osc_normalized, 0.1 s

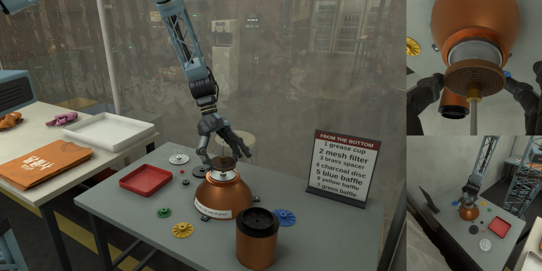R 490 -534 174, -31 -30 -90, 70 -72 0, 87, tips 0 -56 176, 30 97 176, 0 54 178, -30 97 176. Camera -402 -689 693, 88 22 -42, 22 -97 -3

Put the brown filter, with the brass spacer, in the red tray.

[-0.005, 0.001, 0.027, 0.028, -0.029, 0.003, 0.05, 0.000, 0.000, 0.000, 0.000, 0.000, 0.000, 0.000, 0.000, 0.000, 0.000, 0.000, 0.000]
